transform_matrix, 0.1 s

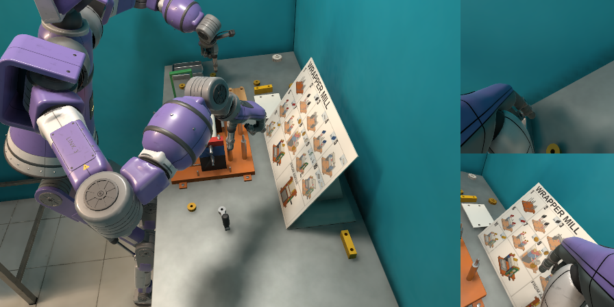R 466 -180 232, 0 0 -100, 86 50 0, 61, tips 15 -6 125, 15 99 126, 6 43 74, -10 40 66. L 396 445 75, 0 -2 -100, 16 -99 2, 61, tips 15 5 124, 15 -99 125, 6 -43 74, -10 -40 66. Base. Camera 408 -871 878, 1 70 -71, 99 -9 -7
right matrix: -0.504 0.864 0.005 0.466 0.864 0.504 0.002 -0.180 -0.001 0.005 -1.000 0.232; gripper: 0.061; thumb: 0.015 -0.006 0.125; index: 0.015 0.099 0.126; middle: 0.006 0.043 0.074; ring: -0.010 0.040 0.066
left matrix: 0.988 0.156 0.004 0.396 0.156 -0.987 -0.021 0.445 0.001 0.022 -1.000 0.075; gripper: 0.061; thumb: 0.015 0.005 0.124; index: 0.015 -0.099 0.125; middle: 0.006 -0.043 0.074; ring: -0.010 -0.040 0.066
base: 0.000 0.000 0.000

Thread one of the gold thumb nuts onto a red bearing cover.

right matrix: -0.504 0.864 0.004 0.466 0.864 0.504 0.002 -0.180 0.000 0.005 -1.000 0.232; thumb: 0.015 -0.005 0.125
left matrix: 0.985 0.174 -0.004 0.395 0.174 -0.985 -0.004 0.450 -0.004 0.003 -1.000 0.070; ring: -0.010 -0.040 0.065
